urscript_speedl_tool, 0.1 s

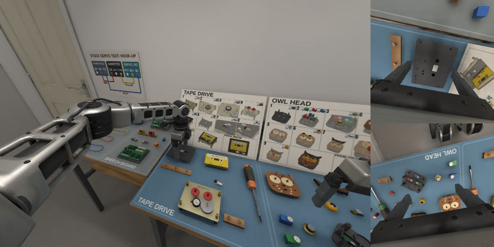R 374 304 148, 0 100 0, -95 0 31, 110. L -19 401 465, 0 100 0, 36 0 93, 101. Base. Camera 436, 0 49 87, 100 0 0

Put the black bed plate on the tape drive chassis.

speedl(in_tool([0.000, 0.000, 0.000, 0.00, 0.00, 0.00]), a=5) # right
rq_move(0) # right
speedl(in_tool([-0.001, 0.001, 0.035, 0.00, 0.00, 0.00]), a=5) # left
rq_move(21) # left
set_base([0.000, 0.000, 0.00])
